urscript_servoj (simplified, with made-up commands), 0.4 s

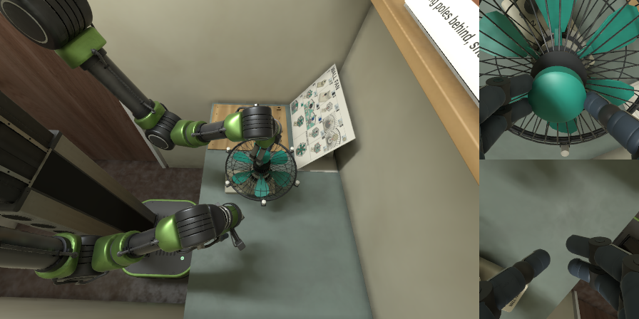R joints -10 -3 125 17 -85 157, 460 -118 198, 0 0 -100, -79 -61 0, 14, tips 0 -17 145, 12 15 146, -12 15 146. L joints -18 21 103 -38 -105 -126, 573 128 246, -2 -1 -100, 60 80 -2, 41, tips 0 29 145, 12 -30 146, -12 -29 146. Torso joints 708. Base. Camera 498 -269 877, -1 51 -86, 100 3 0
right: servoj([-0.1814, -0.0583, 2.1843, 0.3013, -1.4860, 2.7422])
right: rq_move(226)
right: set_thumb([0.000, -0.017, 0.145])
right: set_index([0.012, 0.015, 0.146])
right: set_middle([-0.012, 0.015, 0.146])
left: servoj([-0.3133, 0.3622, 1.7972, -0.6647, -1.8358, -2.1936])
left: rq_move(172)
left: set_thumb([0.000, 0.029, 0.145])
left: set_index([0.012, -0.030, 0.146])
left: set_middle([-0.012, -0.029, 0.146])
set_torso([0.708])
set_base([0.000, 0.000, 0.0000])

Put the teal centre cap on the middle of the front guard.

right: set_thumb([0.000, -0.017, 0.146])
right: set_index([0.012, 0.015, 0.147])
right: set_middle([-0.012, 0.015, 0.147])
left: servoj([-0.3060, 0.3456, 1.7859, -0.6458, -1.8106, -2.1732])
left: rq_move(202)
left: set_thumb([0.000, 0.007, 0.138])
left: set_index([0.012, -0.009, 0.140])
left: set_middle([-0.012, -0.011, 0.141])
